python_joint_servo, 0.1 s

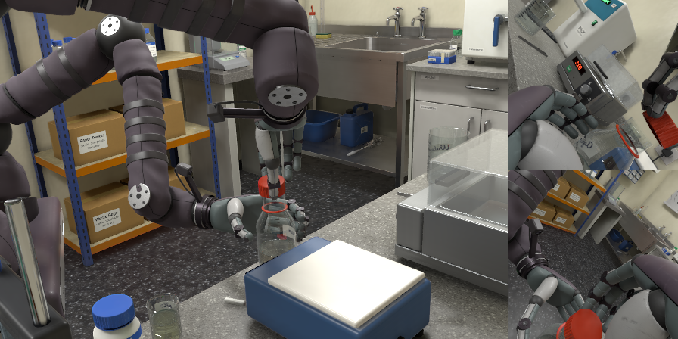R joints 32 15 26 94 22 65 -93, 534 -266 156, 5 17 -98, 27 95 17, 33, tips 15 15 140, 22 64 141, 3 62 141, -12 55 136, -27 58 121. L joints -17 61 22 119 -9 -70 56, 537 -256 69, 16 -99 0, -99 -16 0, 85, tips 15 8 140, 21 -92 141, 4 -92 141, -12 -93 136, -27 -95 121. Torso joints 403. Camera 271 -1021 470, 28 90 -34, 95 -32 -7
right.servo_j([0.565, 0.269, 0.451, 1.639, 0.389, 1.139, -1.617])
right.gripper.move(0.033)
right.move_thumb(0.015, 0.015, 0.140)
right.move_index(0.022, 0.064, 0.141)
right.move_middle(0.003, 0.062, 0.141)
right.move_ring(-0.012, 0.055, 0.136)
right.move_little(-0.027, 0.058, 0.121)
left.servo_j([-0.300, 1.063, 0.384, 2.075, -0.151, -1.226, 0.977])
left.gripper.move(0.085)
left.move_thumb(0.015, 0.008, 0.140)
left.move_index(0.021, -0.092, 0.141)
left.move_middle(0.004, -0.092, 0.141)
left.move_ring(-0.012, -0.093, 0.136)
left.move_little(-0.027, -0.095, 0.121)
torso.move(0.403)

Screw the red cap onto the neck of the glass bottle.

right.servo_j([0.562, 0.275, 0.451, 1.638, 0.386, 1.135, -1.615])
right.gripper.move(0.018)
right.move_thumb(0.018, 0.047, 0.132)
right.move_index(0.020, 0.042, 0.133)
right.move_middle(0.004, 0.051, 0.136)
right.move_little(-0.027, 0.059, 0.121)
left.servo_j([-0.297, 1.064, 0.383, 2.074, -0.160, -1.226, 0.982])
left.gripper.move(0.080)
left.move_thumb(0.015, 0.002, 0.140)
left.move_index(0.021, -0.089, 0.141)
left.move_middle(0.004, -0.090, 0.140)
left.move_ring(-0.012, -0.090, 0.136)
left.move_little(-0.027, -0.093, 0.121)
